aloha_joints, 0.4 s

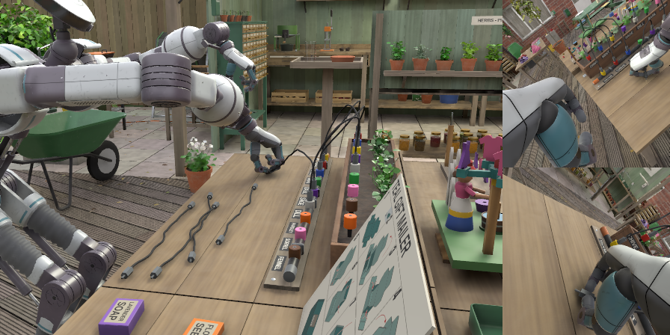R joints 131 5 -109 95 52 -59 58, 733 247 8, 18 -19 -97, 73 69 0, 0, tips 25 44 132, 27 72 134, 9 54 90. L joints 148 101 -93 117 91 -73 7, 564 556 236, -1 0 -100, -98 18 1, 10, tips 24 -37 133, 26 -80 135, 8 -54 93. Torso joints 288. Base. Camera 1030 -1326 499, -21 94 -28, 98 22 -1
[2.588, 1.760, -1.621, 2.044, 1.591, -1.266, 0.117, 0.08, 0.024, -0.037, 0.133, 0.026, -0.080, 0.135, 0.008, -0.054, 0.093, 2.289, 0.095, -1.901, 1.662, 0.914, -1.030, 1.011, 0.00, 0.025, 0.044, 0.132, 0.027, 0.072, 0.134, 0.009, 0.054, 0.090, 0.288, 0.000, 0.000, 0.000]

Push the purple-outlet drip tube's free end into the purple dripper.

[2.588, 1.760, -1.621, 2.044, 1.591, -1.266, 0.117, 0.08, 0.024, -0.037, 0.133, 0.026, -0.080, 0.135, 0.008, -0.054, 0.093, 2.298, 0.098, -1.891, 1.667, 0.926, -1.037, 1.003, 0.00, 0.029, 0.070, 0.117, 0.033, 0.046, 0.118, 0.009, 0.054, 0.084, 0.288, 0.000, 0.000, 0.000]
